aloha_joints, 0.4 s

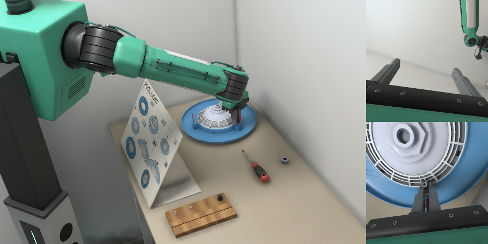R joints 49 47 -77 71 69 -64 134, 598 -406 47, 0 0 -100, 95 -31 0, 8. L joints -13 6 -32 129 69 -23 28, 412 -59 407, 57 -78 27, 14 -23 -96, 110. Torso joints 899. Base. Camera -864 -1083 1202, 69 44 -58, 47 -88 -10
[-0.228, 0.110, -0.550, 2.253, 1.206, -0.398, 0.491, 1.00, 0.854, 0.823, -1.348, 1.239, 1.203, -1.124, 2.333, 0.07, 0.899, 0.000, 0.000, 0.000]

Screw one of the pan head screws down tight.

[-0.229, 0.107, -0.549, 2.254, 1.200, -0.402, 0.495, 1.00, 0.840, 0.819, -1.318, 1.233, 1.194, -1.137, 2.721, 0.05, 0.898, 0.000, 0.000, 0.000]
